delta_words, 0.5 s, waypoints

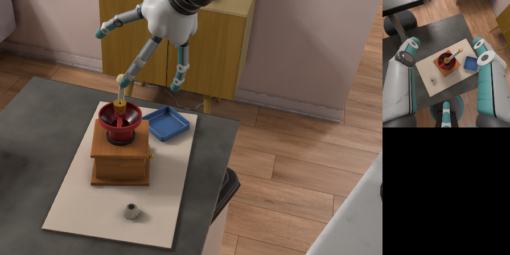R -53 504 816, -43 85 29, 90 43 9, 158, tips 0 -89 147, 85 -28 147, 52 72 147, -52 72 147, -85 -28 147. Camera 868, 5 65 76, 100 -7 0

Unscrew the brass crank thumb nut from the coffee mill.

R left 20 down 44 away 15 tipnear 8 cw 8 tipright 8 close 31t500516500i481507500m488483500r512483500l519507500
